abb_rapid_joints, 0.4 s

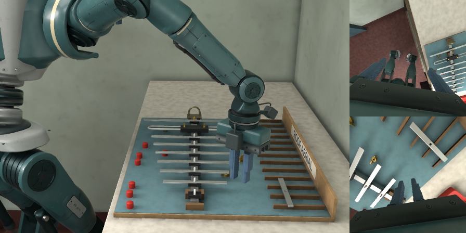R joints 49 124 -98 96 -66 48 -35, 91 -651 75, -1 1 -100, -8 -100 -1, 20. L joints 110 14 -81 101 -68 99 -90, 352 -10 337, 0 0 -100, 0 -100 0, 110. Torso joints 385. Base. Camera -775 -1076 564, 77 54 -34, 57 -82 0
T_ROB_R: MoveAbsJ [48.6,124.1,-98.0,96.3,-65.6,47.6,-34.9], vmax, fine, tool0;
T_ROB_R: g_MoveTo 19.9;
T_ROB_L: MoveAbsJ [110.4,14.1,-81.1,101.0,-67.6,99.1,-89.7], vmax, fine, tool0;
T_ROB_L: g_MoveTo 110.0;
Set_torso [384.8];
Set_base [0.0,0.0,0.0];

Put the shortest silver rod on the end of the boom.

T_ROB_R: MoveAbsJ [56.0,112.1,-98.6,72.5,-62.3,57.3,-74.2], vmax, fine, tool0;
